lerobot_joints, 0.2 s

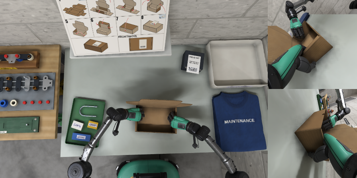R joints 52 50 -37 111 76 -58 -61, 570 -130 20, 55 5 -83, 0 100 6, 3, tips 14 33 124, 17 51 124, 5 51 125, -12 52 121, -27 53 108. L joints 86 41 -69 81 109 -70 -70, 583 97 17, 15 -10 -98, 16 98 -7, 10, tips 15 -38 122, 21 -64 125, 4 -63 124, -12 -63 120, -28 -64 109. Torso joints 155. Base. Camera 510 113 1211, 20 -1 -98, -3 -100 0
{"right_j1.pos": 52.2, "right_j2.pos": 50.3, "right_j3.pos": -37.3, "right_j4.pos": 110.7, "right_j5.pos": 76.2, "right_j6.pos": -57.7, "right_j7.pos": -60.9, "right_grip.pos": 3, "right_thumb_x.pos": 14.0, "right_thumb_y.pos": 33.1, "right_thumb_z.pos": 123.7, "right_index_x.pos": 17.4, "right_index_y.pos": 51.4, "right_index_z.pos": 124.0, "right_middle_x.pos": 4.8, "right_middle_y.pos": 51.5, "right_middle_z.pos": 124.9, "right_ring_x.pos": -12.3, "right_ring_y.pos": 51.8, "right_ring_z.pos": 120.7, "right_little_x.pos": -27.3, "right_little_y.pos": 52.9, "right_little_z.pos": 108.5, "left_j1.pos": 85.5, "left_j2.pos": 40.6, "left_j3.pos": -69.2, "left_j4.pos": 80.9, "left_j5.pos": 108.8, "left_j6.pos": -70.3, "left_j7.pos": -69.7, "left_grip.pos": 11, "left_thumb_x.pos": 14.8, "left_thumb_y.pos": -38.4, "left_thumb_z.pos": 121.6, "left_index_x.pos": 21.4, "left_index_y.pos": -64.0, "left_index_z.pos": 124.8, "left_middle_x.pos": 4.2, "left_middle_y.pos": -63.5, "left_middle_z.pos": 124.3, "left_ring_x.pos": -11.9, "left_ring_y.pos": -62.9, "left_ring_z.pos": 120.4, "left_little_x.pos": -27.8, "left_little_y.pos": -63.7, "left_little_z.pos": 109.1, "t1.pos": 155.2, "forward.pos": 0.0, "left.pos": 0.0, "turn_left.pos": 0.0}

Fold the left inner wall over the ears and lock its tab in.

{"right_j1.pos": 50.8, "right_j2.pos": 50.2, "right_j3.pos": -37.6, "right_j4.pos": 110.3, "right_j5.pos": 75.8, "right_j6.pos": -56.0, "right_j7.pos": -62.4, "right_grip.pos": 0, "right_thumb_x.pos": 18.9, "right_thumb_y.pos": 65.9, "right_thumb_z.pos": 109.1, "right_index_x.pos": 19.7, "right_index_y.pos": 36.3, "right_index_z.pos": 116.7, "right_middle_x.pos": 4.9, "right_middle_y.pos": 43.9, "right_middle_z.pos": 120.7, "right_ring_x.pos": -11.8, "right_ring_y.pos": 48.7, "right_ring_z.pos": 119.4, "right_little_x.pos": -27.0, "right_little_y.pos": 52.4, "right_little_z.pos": 108.4, "left_j1.pos": 84.6, "left_j2.pos": 40.5, "left_j3.pos": -68.2, "left_j4.pos": 79.7, "left_j5.pos": 110.4, "left_j6.pos": -70.1, "left_j7.pos": -71.3, "left_grip.pos": 0, "left_thumb_x.pos": 17.8, "left_thumb_y.pos": -56.4, "left_thumb_z.pos": 114.5, "left_index_x.pos": 20.2, "left_index_y.pos": -48.5, "left_index_z.pos": 119.8, "left_middle_x.pos": 4.4, "left_middle_y.pos": -56.9, "left_middle_z.pos": 121.6, "left_ring_x.pos": -11.6, "left_ring_y.pos": -61.7, "left_ring_z.pos": 120.0, "left_little_x.pos": -27.8, "left_little_y.pos": -61.9, "left_little_z.pos": 109.1, "t1.pos": 154.5, "forward.pos": 0.0, "left.pos": -0.1, "turn_left.pos": 0.0}
